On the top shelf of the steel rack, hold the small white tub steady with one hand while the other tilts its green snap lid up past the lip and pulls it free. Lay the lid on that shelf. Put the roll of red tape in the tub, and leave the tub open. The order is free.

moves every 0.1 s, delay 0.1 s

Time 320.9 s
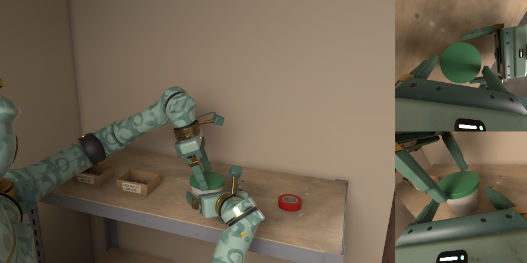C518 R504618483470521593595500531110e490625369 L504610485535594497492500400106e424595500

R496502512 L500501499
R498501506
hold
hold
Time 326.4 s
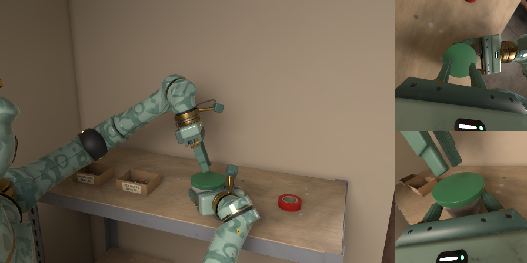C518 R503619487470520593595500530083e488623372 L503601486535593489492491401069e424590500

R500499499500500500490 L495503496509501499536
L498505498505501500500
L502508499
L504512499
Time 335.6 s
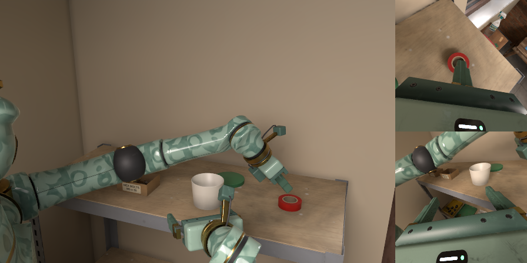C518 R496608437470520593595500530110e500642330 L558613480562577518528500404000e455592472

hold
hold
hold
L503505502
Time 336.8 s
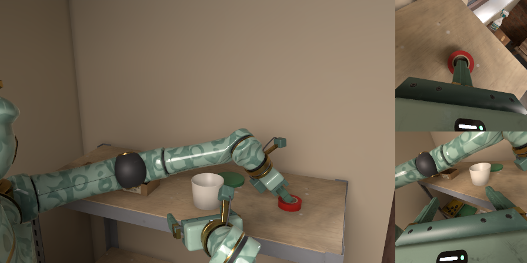C518 R496608437470520593595500530110e500642330 L558622481561577518528500404000e454597473

L481501494497500510500
L476501493496500514500
L474502492496500516500
L473502492496500516500
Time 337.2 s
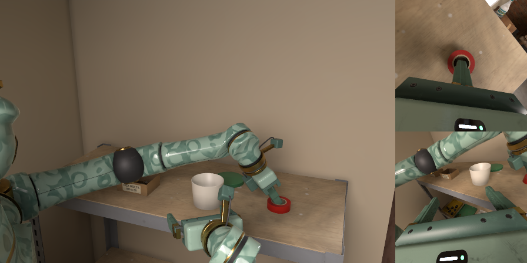C518 R496608437470520593595500530110e500642330 L549623478546588513528500404000e453593474

L473501492495500516500
L473501493495500517500
L473500492496500517500
L473500491496500516500
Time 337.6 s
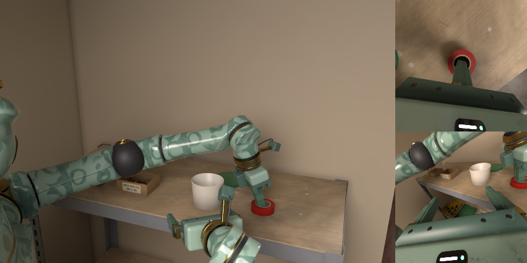C518 R496608437470520593595500530110e500642330 L539624475526596508528500404000e454589473

L473501492495499516500
L476500493496499515500
L480500494496500513500
L490501497
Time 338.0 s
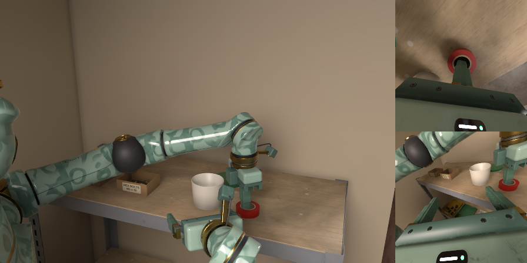C518 R496608437470520593595500530110e500642330 L527624471502600500528500404000e455585469

L499502499
L501502500500500501500
L500500500500500501519
hold
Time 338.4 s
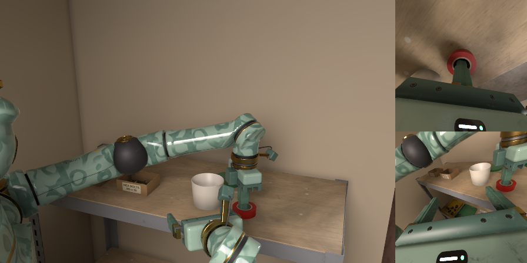C518 R496608437470520593595500530110e500642330 L527625471500600500528500404008e456585467

L500498500
hold
hold
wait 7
L499488500501500499500
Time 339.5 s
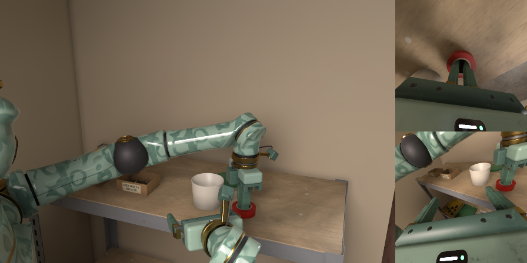C518 R496608437470520593595500530110e500642330 L527625471500600500528500404011e457584466

L499476500501500497500
L498462501501500495500
L495454503502500494500
L483461510
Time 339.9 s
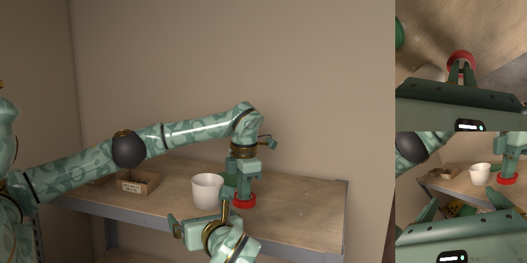C518 R497608437470520593595500530110e500642330 L527612472506600501528500404011e454576467

L470475517500500500500
L460489523499500504500
L456498525498500506500e469500536
L463501520498500505500e475504529
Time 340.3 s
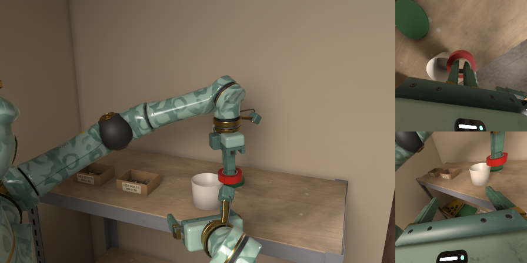C518 R496608437470520593595500530110e500642330 L513603480504600502528501404012e441573482

L475502513498500504500e481503518
L487501505
hold
hold
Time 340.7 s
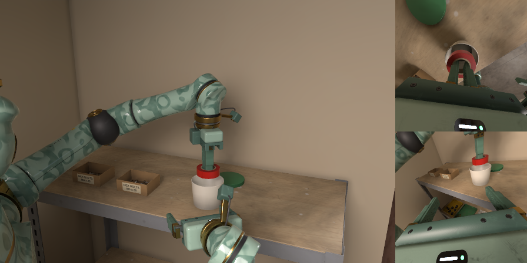C518 R496608437470520593595500530110e500641330 L504603485501600500528499404012e436573487

hold
hold
hold
hold
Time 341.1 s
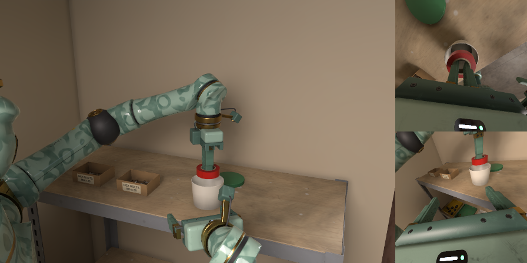C518 R496608437470520593595500530110e500641330 L504603485500600500528500404012e436573487

hold
hold
hold
hold
hold
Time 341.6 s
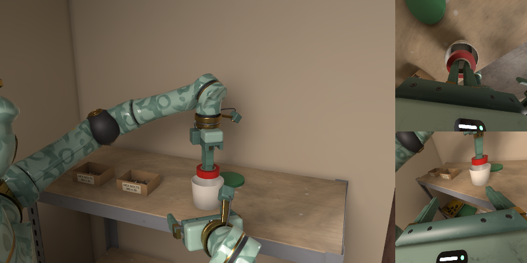C518 R496608437470520593595500530110e500641330 L504603485500600500528500404012e436573487

hold
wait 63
L500510499
L500520498
L499527499
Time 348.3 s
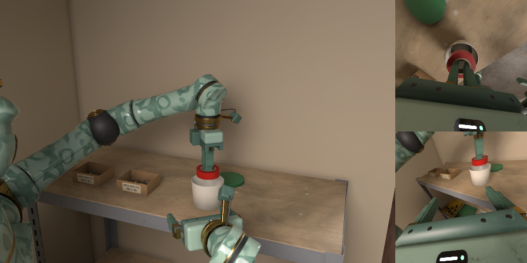C518 R496608437470520593595500530110e500641330 L504607484500600500528500404012e436576489

L499530500
L499528500
L499523499
L499517499
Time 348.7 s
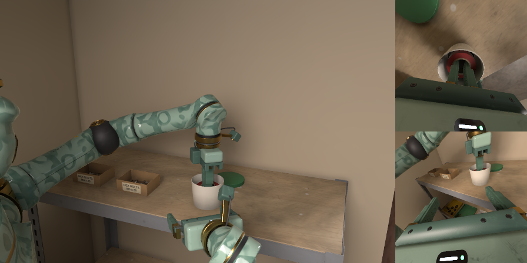C518 R496608437470520593595500530110e500641330 L504619485500600500528500404012e435584492

L500512499
L500506499
hold
L499499500
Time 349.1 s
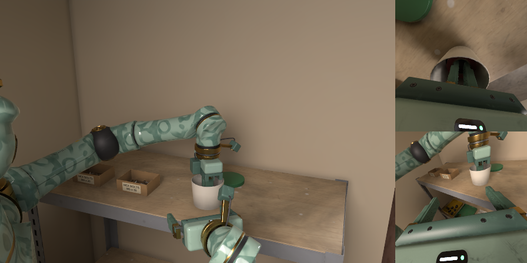C518 R496608437470520593595500530110e500641330 L504624484500600500528500404012e435586493

hold
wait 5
L499500500500500500494
L499500500500500500494
L499500499500500500495
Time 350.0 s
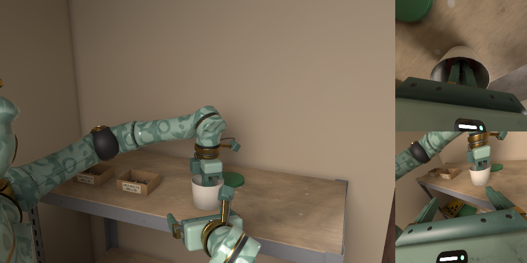C518 R496608437470520593595500530110e500641330 L504624485500600500528500404002e435586493

L500499499
L500498500
L500490500
L499480500
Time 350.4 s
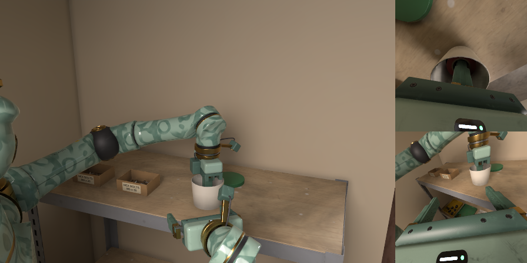C518 R496608437470520593595500530110e500641330 L504623484500600500528500404000e435585492

L499467499
L498457498501500499500
L490454495502500494500
L481457491503500489540
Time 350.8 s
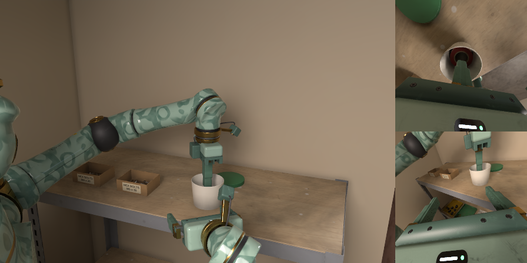C518 R496608437470520593595500530110e500641330 L504610484501600500528500404000e435577490

L475463489504500485540
R498499501500500499500 L473469488504500484540e470504519
L478477490503500487540e477505514
L487486492502500491540
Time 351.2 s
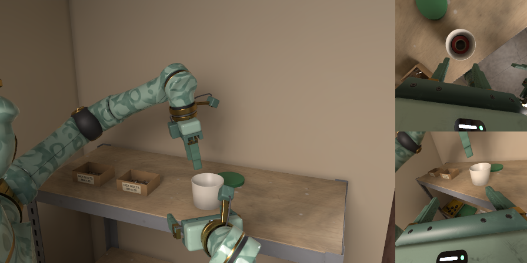C518 R496608437470520593595499530110e500641330 L493592479524597507528500404070e420574498

L495493495501500496530
L499498498
R500500499
hold
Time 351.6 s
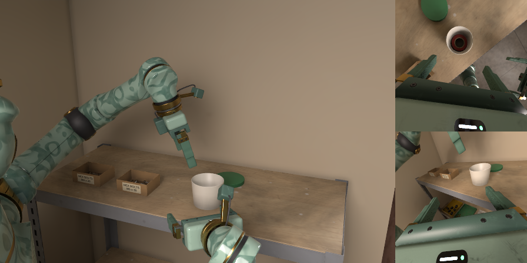C518 R497608437470520593595499530110e500641330 L491589478530595509528500404110e418575499

hold
hold
hold
hold
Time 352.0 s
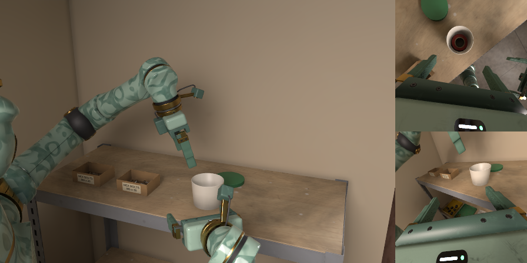C518 R496608437470520593595499530110e500641330 L490590478530595508528500404110e418575499

hold
hold
hold
hold
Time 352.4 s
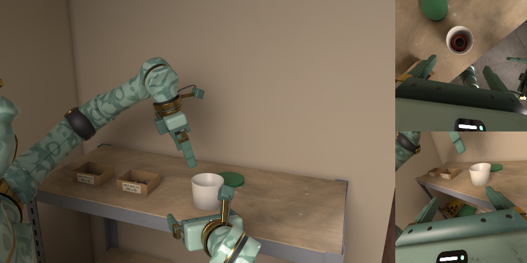C518 R496608437470520593595499530110e500641330 L490590478530595508528500404110e418575499

hold
hold
hold
hold
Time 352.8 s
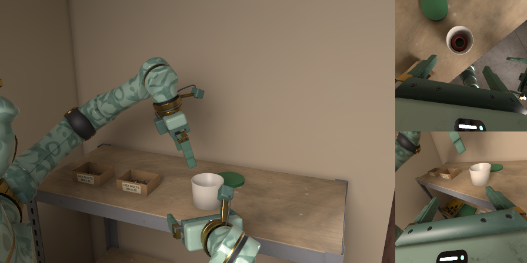C518 R496608437470520593595499530110e500641330 L490590478530595508528500404110e418575499

hold
hold
hold
hold
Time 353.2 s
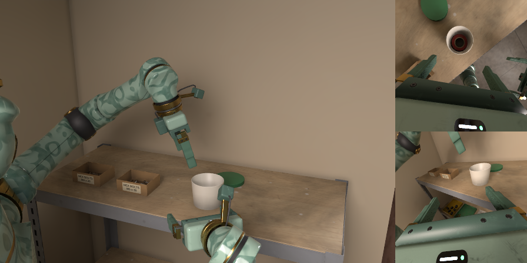C518 R496608437470520593595499530110e500641330 L490590478530595508528500404110e418575499

done
